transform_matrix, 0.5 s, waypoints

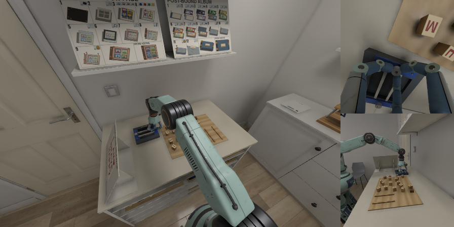R 658 52 32, 0 1 -100, -99 13 0, 18, tips 0 -18 133, 13 8 133, -15 8 133. Base. Camera 47 177 722, 70 -29 -65, -39 -92 0
matrix: -0.130 -0.992 0.000 0.658 -0.992 0.130 0.006 0.052 -0.006 0.001 -1.000 0.032; gripper: 0.018; thumb: 0.000 -0.018 0.133; index: 0.013 0.008 0.133; middle: -0.015 0.008 0.133
base: 0.000 0.000 0.000

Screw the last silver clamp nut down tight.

matrix: -0.422 -0.906 0.002 0.659 -0.906 0.422 0.006 0.052 -0.006 0.001 -1.000 0.032; gripper: 0.000; thumb: 0.000 -0.010 0.129; index: 0.007 0.004 0.128; middle: -0.006 0.003 0.128
